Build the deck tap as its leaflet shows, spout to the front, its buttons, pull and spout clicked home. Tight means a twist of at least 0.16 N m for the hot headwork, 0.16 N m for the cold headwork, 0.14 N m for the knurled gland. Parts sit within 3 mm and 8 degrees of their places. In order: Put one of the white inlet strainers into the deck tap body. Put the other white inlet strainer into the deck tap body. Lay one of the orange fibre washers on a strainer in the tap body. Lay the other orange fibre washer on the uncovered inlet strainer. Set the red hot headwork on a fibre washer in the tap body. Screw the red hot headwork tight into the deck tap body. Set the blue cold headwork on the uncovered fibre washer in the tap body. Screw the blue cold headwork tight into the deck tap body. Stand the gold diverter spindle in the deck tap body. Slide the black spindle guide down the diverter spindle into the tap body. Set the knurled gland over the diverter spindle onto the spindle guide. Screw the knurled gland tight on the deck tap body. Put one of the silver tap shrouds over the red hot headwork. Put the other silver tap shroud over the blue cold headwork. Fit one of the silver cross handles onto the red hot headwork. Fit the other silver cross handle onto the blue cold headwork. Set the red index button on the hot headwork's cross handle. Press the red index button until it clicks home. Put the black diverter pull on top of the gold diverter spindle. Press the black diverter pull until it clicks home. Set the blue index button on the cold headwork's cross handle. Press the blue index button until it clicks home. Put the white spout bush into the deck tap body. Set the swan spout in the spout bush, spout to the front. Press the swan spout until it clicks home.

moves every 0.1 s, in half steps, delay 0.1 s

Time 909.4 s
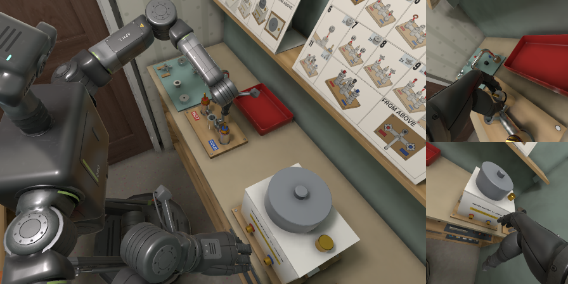C555 R500653280499600500599501517096t515488623i521606624m504606625r487607622l472604602e444627207 L510688419500600501493501400021t514471624i523434625m506435625r490457556l478458551e459609443

L498500501498614501500e428502572
L498500501500614500500
L498500501500612500500e410534577
L498498501500612500500
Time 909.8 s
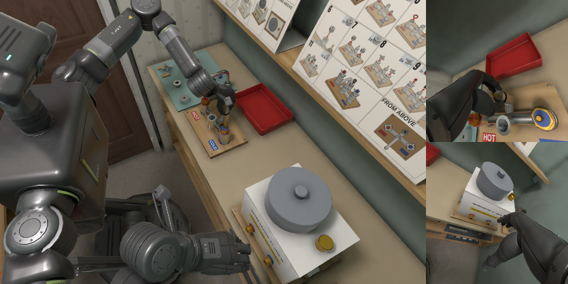C555 R500653280500600500599500517096t515488623i521606624m504606625r487607622l472604602e444627207 L509688419499600500418500443021t515471625i523434625m506435625r490457556l478458551e440611461

L499500502499604498500
L498500501499598498500
L498500501498586501500
L498500501498574501500
